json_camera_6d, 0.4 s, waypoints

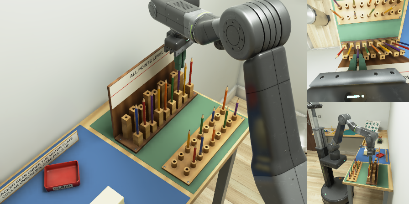R 84 -120 1137, 1 72 69, -63 54 -56, 6. Base. Camera 890, -1 -72 -69
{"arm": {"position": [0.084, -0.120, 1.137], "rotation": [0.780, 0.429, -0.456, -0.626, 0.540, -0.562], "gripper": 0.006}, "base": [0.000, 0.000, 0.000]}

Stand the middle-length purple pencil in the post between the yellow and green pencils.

{"arm": {"position": [0.085, -0.115, 1.142], "rotation": [0.780, 0.428, -0.457, -0.626, 0.541, -0.562], "gripper": 0.000}, "base": [0.000, 0.000, 0.000]}
